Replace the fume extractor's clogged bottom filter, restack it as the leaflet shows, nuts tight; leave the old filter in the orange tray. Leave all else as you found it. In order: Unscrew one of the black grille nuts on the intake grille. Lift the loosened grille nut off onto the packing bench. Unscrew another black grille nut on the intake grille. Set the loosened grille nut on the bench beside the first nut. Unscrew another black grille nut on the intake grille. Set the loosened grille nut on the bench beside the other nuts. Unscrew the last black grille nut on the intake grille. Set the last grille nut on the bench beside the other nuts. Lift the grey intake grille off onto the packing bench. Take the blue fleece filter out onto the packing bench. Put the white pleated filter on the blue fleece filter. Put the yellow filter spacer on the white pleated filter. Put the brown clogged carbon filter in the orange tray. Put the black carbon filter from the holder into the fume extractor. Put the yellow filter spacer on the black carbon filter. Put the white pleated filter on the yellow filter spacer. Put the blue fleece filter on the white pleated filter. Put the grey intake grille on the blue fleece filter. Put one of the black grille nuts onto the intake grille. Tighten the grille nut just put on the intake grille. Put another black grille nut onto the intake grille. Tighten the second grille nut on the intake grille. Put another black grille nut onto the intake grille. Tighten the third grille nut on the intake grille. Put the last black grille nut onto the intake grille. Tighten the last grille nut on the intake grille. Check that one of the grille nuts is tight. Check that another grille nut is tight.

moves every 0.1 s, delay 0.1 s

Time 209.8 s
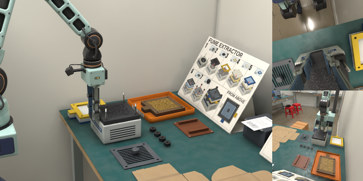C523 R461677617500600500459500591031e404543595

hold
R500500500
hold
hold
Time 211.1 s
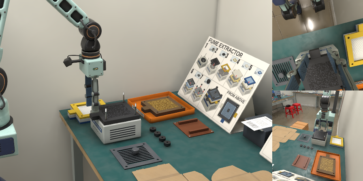C523 R459668620500600500459500591052e400541591

R471509544
R469516547
R469518546
R469520547501501500500
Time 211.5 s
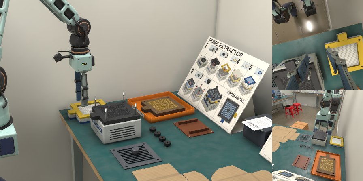C523 R447672639500600499459501591052e397542596

R472522542e494512531
R477525534
R485525523
R494518510
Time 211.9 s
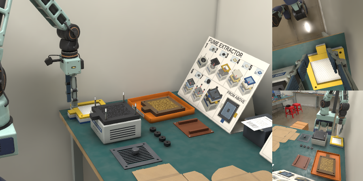C523 R435682656500600499460501592052e395547610

R499509502
R500504499
hold
hold
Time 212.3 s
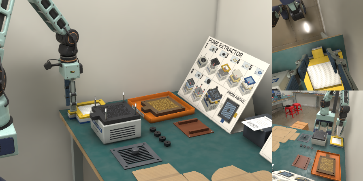C523 R435686657500600500460500592052e395550614

hold
R500506500
R500512500
R500512500
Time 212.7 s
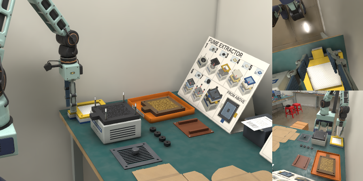C523 R435688657500600500460500592052e396550615

R501508500
R501504500
hold
R500500500
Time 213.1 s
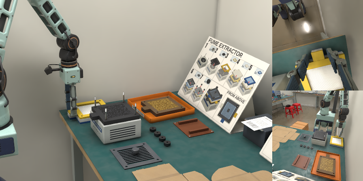C523 R435691657500600500460500592052e397552617

R500500500500500500468
hold
hold
hold
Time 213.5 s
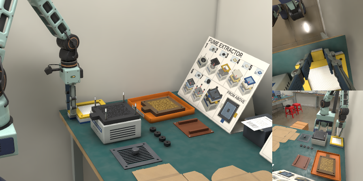C523 R435691657500600500460500592032e397552617

hold
hold
hold
hold
R500496500
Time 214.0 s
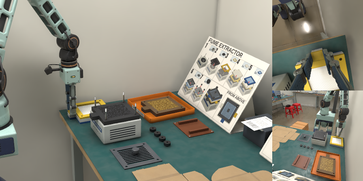C523 R435691657500600500460500592031e397552617

R500490500
R499477500
R500464500
R502454498
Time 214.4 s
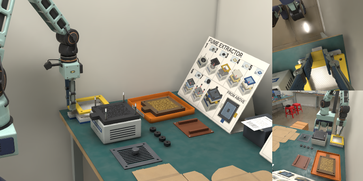C523 R435684657500600500460500592031e396550614

R504450495500499501500
R513454487500492501500
R523463479499483500500
R531476471499475500500
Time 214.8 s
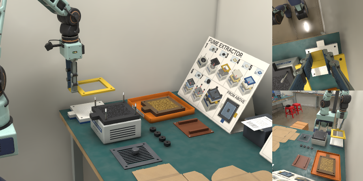C523 R439663653500600501452499588031e392542600

R536487466500469500500
R540494464500466499500
R540497464500465499500
R539498465499465499500
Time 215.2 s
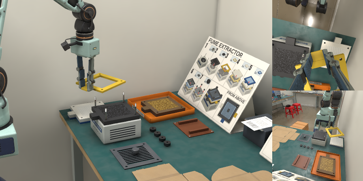C523 R455658638499600501417499556031e396541592

R539498465499466499500
R539498464500466499500
R538498464500466499500e515504499
R538498464500466499500
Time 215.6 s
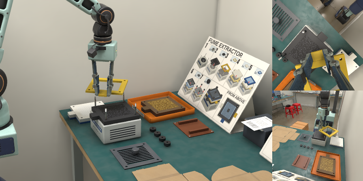C523 R472657622499600501400499507031e403541590

R538500466500467499500
R533504470500474499500
R525508477500482498500
R513508488499491498500
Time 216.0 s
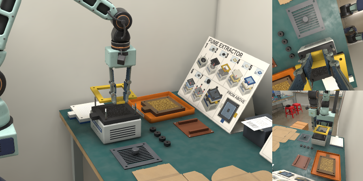C523 R487658608499600501407499464031e412544589

R504506497
R500504501
hold
hold
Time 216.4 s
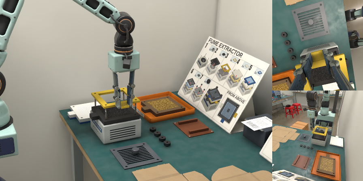C523 R489661606500600499409500459031e415545590

hold
R500501500
R500503500
R500504500
R500505500
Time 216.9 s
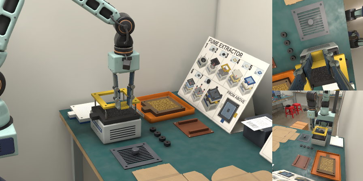C523 R489661606500600500409500459031e415546590

R500505500501500500500
R500505500
R500505500
R500506500
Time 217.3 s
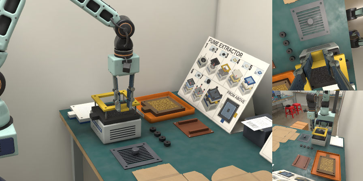C523 R489664606500600500409500459031e416546590

R500506500
R500505500
R500505500
R500506500
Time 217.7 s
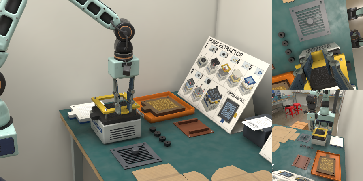C523 R489666606500600500409500459031e418547591

R500506499
R500505500
R500505500
R500506500
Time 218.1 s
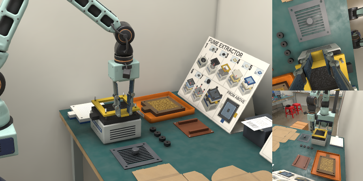C523 R489669606500600500409500460031e419547591

R500506500
R500505500
R500505500
R500505500
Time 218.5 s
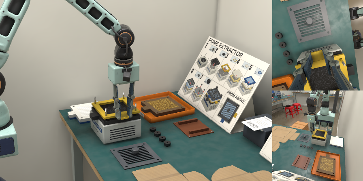C523 R489671606500600500409500460031e420548592

R500505500
R500504500
hold
R500501500
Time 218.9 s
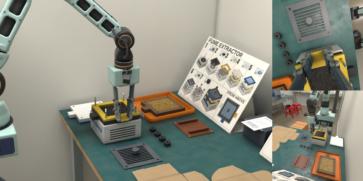C523 R489673606500600500409500459031e421549592

hold
hold
R500501500500500500521
hold
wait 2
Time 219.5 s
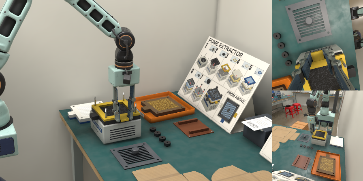C523 R489673606499600500409500459042e421549593

hold
hold
R500496500
R500490500
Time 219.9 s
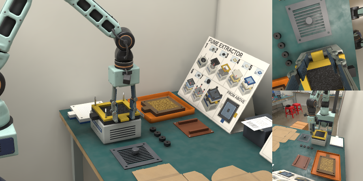C523 R489673606500600500409500459052e421549593

R499478501
R498465502
R492459508500502500500
R481462517500505500500
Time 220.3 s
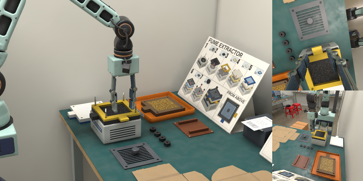C523 R489662607500600500408500460052e417546590

R471473526500512500500
R463490533500522501500
R460503537500529501500
R458508539500531501500
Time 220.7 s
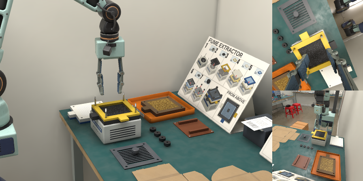C523 R475653619501600500401501483052e405541587

R457509539500531501500e484499509
R458510539500531501500
R459510538500530501500
R458510538501531501500
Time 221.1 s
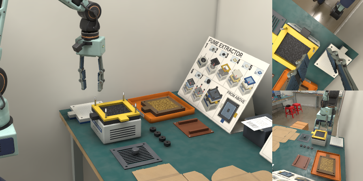C523 R457657636501600499404501530052e398540590

R459514538501531501500
R461520535500531501500
R468531530500531501500
R477543521501531500500
